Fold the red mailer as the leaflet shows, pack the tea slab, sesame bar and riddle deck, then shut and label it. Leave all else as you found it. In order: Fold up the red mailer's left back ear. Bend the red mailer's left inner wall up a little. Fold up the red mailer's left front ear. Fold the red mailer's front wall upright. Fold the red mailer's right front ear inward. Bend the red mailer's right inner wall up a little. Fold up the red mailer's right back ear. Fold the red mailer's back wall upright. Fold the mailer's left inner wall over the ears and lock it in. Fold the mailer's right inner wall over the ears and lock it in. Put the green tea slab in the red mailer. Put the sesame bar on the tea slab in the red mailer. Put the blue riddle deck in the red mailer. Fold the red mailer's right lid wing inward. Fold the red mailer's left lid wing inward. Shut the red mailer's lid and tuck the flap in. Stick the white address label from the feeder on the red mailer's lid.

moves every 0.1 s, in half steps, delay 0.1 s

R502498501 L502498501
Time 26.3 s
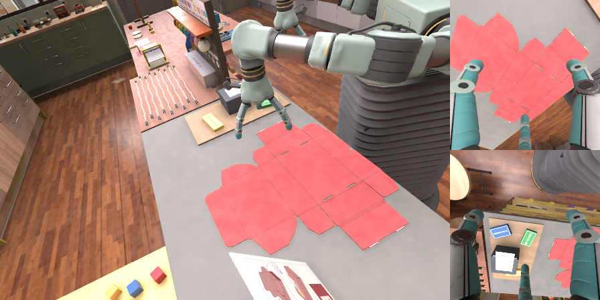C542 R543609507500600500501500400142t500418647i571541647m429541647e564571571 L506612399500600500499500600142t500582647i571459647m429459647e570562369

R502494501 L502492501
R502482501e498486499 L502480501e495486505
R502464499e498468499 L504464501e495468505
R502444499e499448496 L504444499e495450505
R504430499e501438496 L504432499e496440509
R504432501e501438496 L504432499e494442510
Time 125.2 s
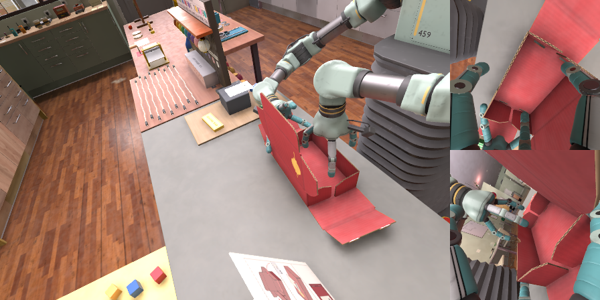C542 R530635407532510406497599510142t500399633i591551633m409551633e558621516 L551633378501600500480501402131t500574647i563463647m437463647e601567330

hold
R502498499
hold
hold
hold
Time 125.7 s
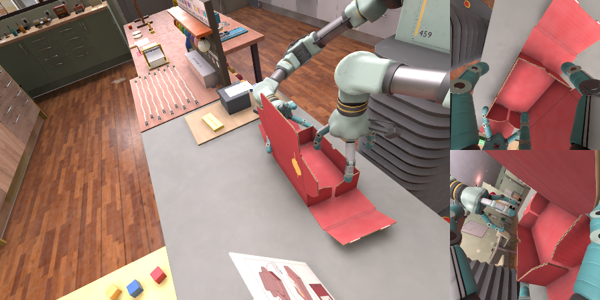C542 R530635407532510406497599510142t500399633i590551634m409551633e558621516 L556628368500600500481500402131t500574647i564463647m436463647e609563322

R504496499
hold
hold
hold
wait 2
R504496501 L518488458
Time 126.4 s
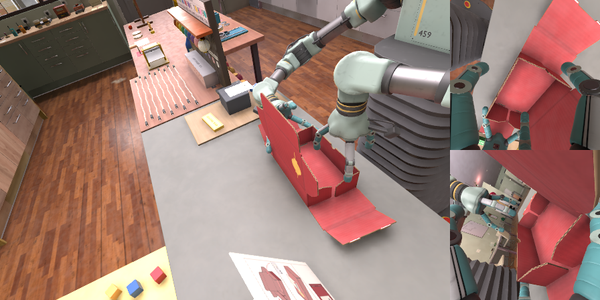C542 R530635407532510406497599510142t500399633i590551634m409551633e558621516 L556628368500600500481500402131t500574647i564463647m436463647e609563322

R505496503 L531482423500502500500
L532482421
R504496501501500502500 L522488451
hold
hold
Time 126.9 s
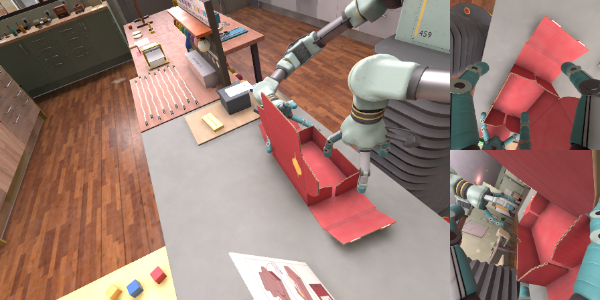C542 R531635407532510406497599510142t500399633i590551634m409551633e558621517 L560626358500600500480500402131t500574647i564463647m436463647e616561316

hold
L502498501
hold
hold
R506494500
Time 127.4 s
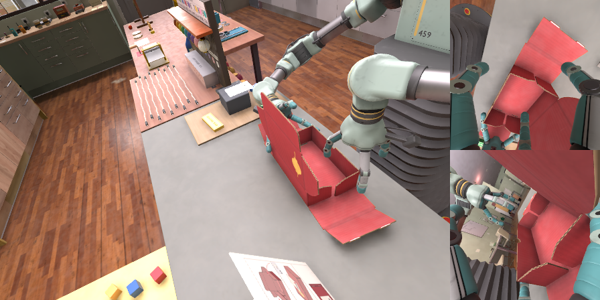C542 R531635408532510406497599510142t500399633i590551634m409551633e558621516 L560625358500600500480500402131t500574647i564463647m436463647e616561316

R506494500
hold
hold
R504496501
hold
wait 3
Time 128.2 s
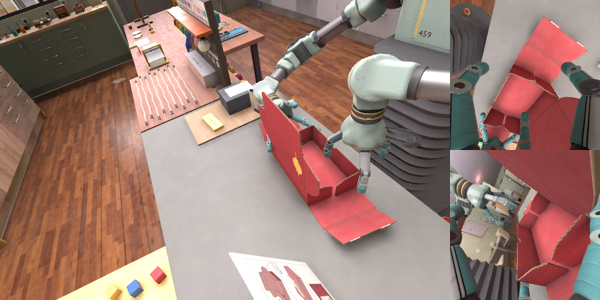C542 R531634408532510406497599510142t500399633i590551634m410551633e558621517 L560625358500600500480500402131t500574647i564463647m436463647e616561316

hold
hold
Lt500501500i501499500m499500500
Lt500503500i503498500m497499500
Lt500506500i505497500m495497500
Lt500507500i506497500m494497500
hold
Li502499500m498499500
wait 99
L504500484504494501500t500499501i498501501m501501501
L506504467507490502500t500492503i490506504m510506504
